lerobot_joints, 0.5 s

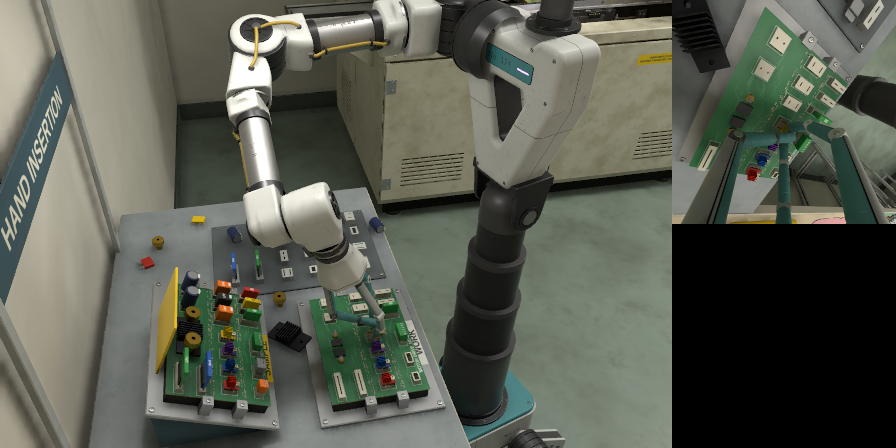R joints 91 15 -115 92 -69 65 82, 360 83 54, -32 10 -94, -92 23 33, 11, tips 0 13 190, 10 7 201, -9 5 201. Torso joints 435. Base. Camera 758 748 892, -35 -71 -61, -89 45 -1
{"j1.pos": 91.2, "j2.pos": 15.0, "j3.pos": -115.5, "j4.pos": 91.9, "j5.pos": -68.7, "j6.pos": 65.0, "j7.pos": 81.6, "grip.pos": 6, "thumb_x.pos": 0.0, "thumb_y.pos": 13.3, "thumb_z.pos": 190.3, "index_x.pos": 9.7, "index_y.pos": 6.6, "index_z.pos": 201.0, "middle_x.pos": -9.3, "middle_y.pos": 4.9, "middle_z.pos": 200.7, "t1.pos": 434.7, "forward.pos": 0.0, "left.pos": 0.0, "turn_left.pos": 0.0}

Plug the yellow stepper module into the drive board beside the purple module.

{"j1.pos": 87.9, "j2.pos": 15.8, "j3.pos": -114.3, "j4.pos": 87.4, "j5.pos": -64.3, "j6.pos": 67.7, "j7.pos": 75.4, "grip.pos": 0, "thumb_x.pos": 0.0, "thumb_y.pos": 10.8, "thumb_z.pos": 192.5, "index_x.pos": -3.3, "index_y.pos": 4.5, "index_z.pos": 196.7, "middle_x.pos": 3.8, "middle_y.pos": 3.9, "middle_z.pos": 196.6, "t1.pos": 434.6, "forward.pos": 0.0, "left.pos": 0.0, "turn_left.pos": 0.0}
